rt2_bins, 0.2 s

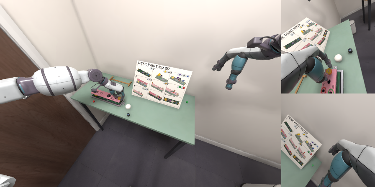R 616 -319 369, 0 0 -100, 100 0 0, 119, tips 21 -14 152, 30 130 154, 6 130 155. L 641 260 67, 2 1 -100, -31 95 0, 5, tips 9 -41 153, 36 -77 154, 9 -56 87. Base. Head 9 48. Camera 193 12 645, 66 11 -74, 16 -99 0

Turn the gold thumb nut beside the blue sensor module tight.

0 128 128 128 128 128 128 0 128 128 128 128 128 128 128 128 128 128 128 128 128 128 128 229 129 127 128 127 128 128 128 128 128 128 128 128 128 128
